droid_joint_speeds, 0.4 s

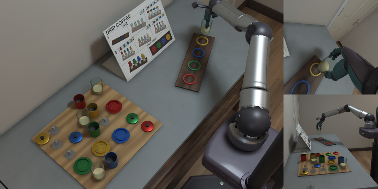R joints 60 73 40 44 -64 42 39, 586 -557 1015, 0 0 -100, 53 -85 0, 51, tips 16 14 124, 24 80 125, 6 80 125, -10 43 56, -22 42 51. Torso joints 803. Base. Camera -35 720 2180, 39 -46 -80, -76 -65 0

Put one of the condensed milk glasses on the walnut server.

[-0.01, 0.12, -0.01, 0.02, -0.14, -0.10, 0.13, 0.62, 0.000, 0.000, 0.000, 0.000, 0.000, 0.000, 0.000, 0.000, 0.000, 0.000, 0.000, 0.000, 0.000, 0.000, 0.000, -0.001, 0.000, 0.000, 0.000]
